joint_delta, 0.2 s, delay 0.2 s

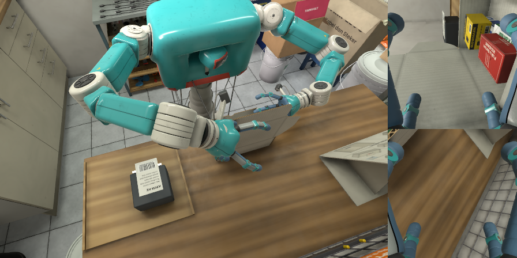R joints 95 47 -59 70 125 -72 42, 569 -68 1072, 4 74 -67, 100 1 7, 117, tips 0 -66 123, 66 0 123, 0 65 123, -66 0 123. L joints 43 63 -43 113 142 -40 -28, 416 108 923, 0 -99 -17, -71 12 -69, 117, tips 0 65 123, 65 0 123, 0 -65 123, -62 0 124. Torso joints 334. Base. Camera 741 -234 1488, -51 12 -85, 29 96 -4

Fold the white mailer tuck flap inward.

R530445470530467572565501t500500500i500500500m500500500r500500500 L496499496500497501500501t500502500i500500500m500499500r495500499 B500500500
